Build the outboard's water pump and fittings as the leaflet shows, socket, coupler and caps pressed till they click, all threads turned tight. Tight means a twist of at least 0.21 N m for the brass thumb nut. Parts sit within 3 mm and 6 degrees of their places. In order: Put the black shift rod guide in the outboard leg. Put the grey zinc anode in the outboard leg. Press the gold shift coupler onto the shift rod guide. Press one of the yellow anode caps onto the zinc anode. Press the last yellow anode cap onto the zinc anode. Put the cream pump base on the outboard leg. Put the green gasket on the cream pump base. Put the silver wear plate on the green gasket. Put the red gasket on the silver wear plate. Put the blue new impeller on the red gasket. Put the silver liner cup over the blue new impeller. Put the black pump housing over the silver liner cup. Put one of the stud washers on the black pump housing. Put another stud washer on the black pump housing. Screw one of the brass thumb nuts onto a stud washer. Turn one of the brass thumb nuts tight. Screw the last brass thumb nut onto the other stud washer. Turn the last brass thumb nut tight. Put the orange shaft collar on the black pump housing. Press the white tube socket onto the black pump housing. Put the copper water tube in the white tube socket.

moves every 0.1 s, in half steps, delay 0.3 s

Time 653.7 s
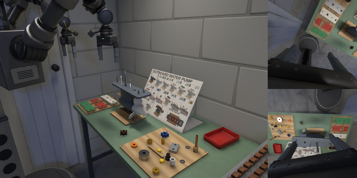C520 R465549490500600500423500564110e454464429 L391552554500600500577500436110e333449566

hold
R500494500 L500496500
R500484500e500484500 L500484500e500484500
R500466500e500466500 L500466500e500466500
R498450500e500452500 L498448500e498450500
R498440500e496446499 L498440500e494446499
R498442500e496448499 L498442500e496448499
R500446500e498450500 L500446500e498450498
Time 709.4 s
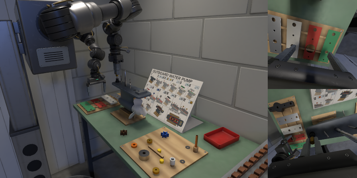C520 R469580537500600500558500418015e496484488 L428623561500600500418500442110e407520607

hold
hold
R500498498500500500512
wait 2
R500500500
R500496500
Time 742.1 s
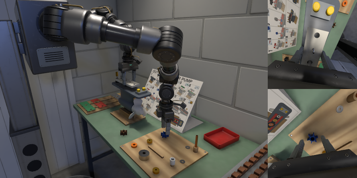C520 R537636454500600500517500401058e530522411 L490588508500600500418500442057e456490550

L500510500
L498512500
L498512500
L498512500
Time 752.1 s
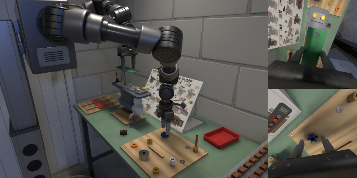C520 R537636454500600500517500401058e530522412 L491566507500600500418500442057e453475550

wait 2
L500502500
L500504500
L500508500
L500510500
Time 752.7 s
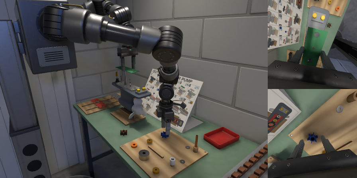C520 R537636454500600500517500401058e530522412 L490566508500600500418500442057e453475551

L500512500
L500512500
L500512500
L500512500
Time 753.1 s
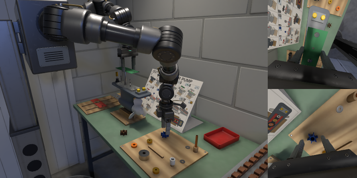C520 R537636454500600500517500401058e530522412 L491568507500600500418500442057e453476551

L500512500
L500512500
L498512500
L498512500e500502500
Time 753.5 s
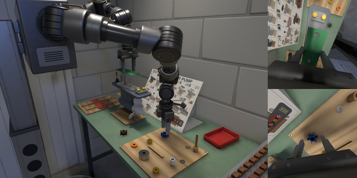C520 R537636454500600500517500401058e530522412 L491570508500600501418500442057e454478550

L500512500
L500512500
L500512500
L500512500
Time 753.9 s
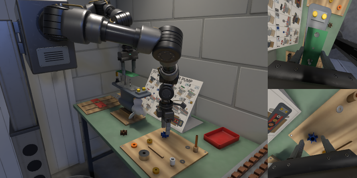C520 R537636454500600500517500401058e530522412 L491573508500600500418500442057e454479550

L500512500
L500512500
L498512500
L498512500
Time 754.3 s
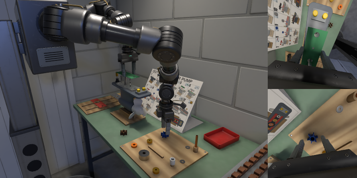C520 R537636454500600500517500401058e530522411 L491575508500600501418500442057e454480550

L498512500
L500512500
L500512500
L500512500
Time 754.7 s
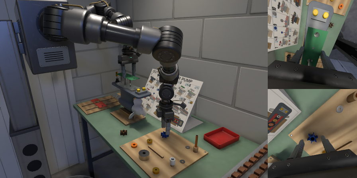C520 R537636454500600500517500401058e530522411 L491577508500600500418500442057e455482550

L500512500
L498512500
L498512500
L498512500
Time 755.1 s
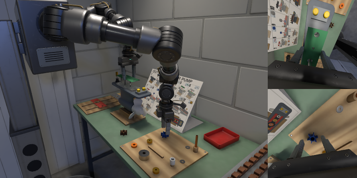C520 R537636454500600500517500401058e530522411 L491580508500600500418500442057e455484550

L500510500
L500510500
L500512500
L500512500
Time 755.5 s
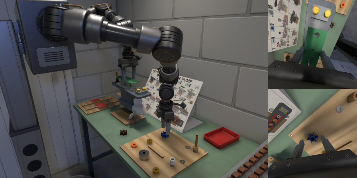C520 R537636454500600500517500401058e530522411 L491583508500600500418500442057e456486550

L500512500
L500512500
L500512500
L500512500
